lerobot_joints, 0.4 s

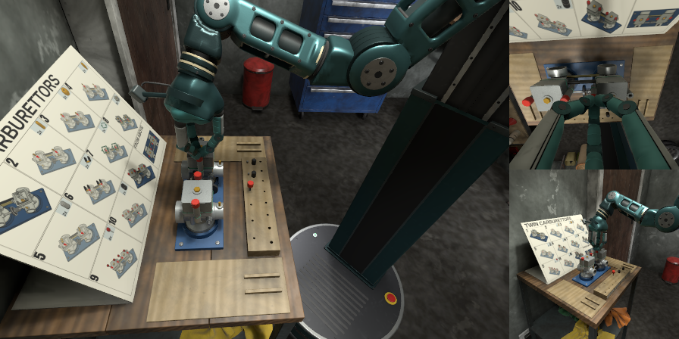R joints 49 26 81 36 -89 118, 434 -313 145, 0 0 -100, -95 -31 0, 0, tips 0 -7 153, 7 4 153, -5 3 152. Torso joints 836. Base. Camera 657 40 520, -52 -46 -72, -72 69 8
{"j1.pos": 49.3, "j2.pos": 26.2, "j3.pos": 81.1, "j4.pos": 36.3, "j5.pos": -89.3, "j6.pos": 118.2, "grip.pos": 0, "thumb_x.pos": 0.0, "thumb_y.pos": -6.8, "thumb_z.pos": 153.4, "index_x.pos": 7.1, "index_y.pos": 4.1, "index_z.pos": 152.9, "middle_x.pos": -5.3, "middle_y.pos": 3.1, "middle_z.pos": 151.7, "t1.pos": 835.9, "forward.pos": 0.0, "left.pos": 0.0, "turn_left.pos": 0.0}

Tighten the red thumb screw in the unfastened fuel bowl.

{"j1.pos": 44.6, "j2.pos": 20.1, "j3.pos": 89.0, "j4.pos": 14.9, "j5.pos": -71.8, "j6.pos": 157.5, "grip.pos": 0, "thumb_x.pos": 0.0, "thumb_y.pos": 4.8, "thumb_z.pos": 147.6, "index_x.pos": -6.0, "index_y.pos": -3.5, "index_z.pos": 145.4, "middle_x.pos": 6.7, "middle_y.pos": -3.9, "middle_z.pos": 145.0, "t1.pos": 835.1, "forward.pos": 0.1, "left.pos": 0.0, "turn_left.pos": 0.0}
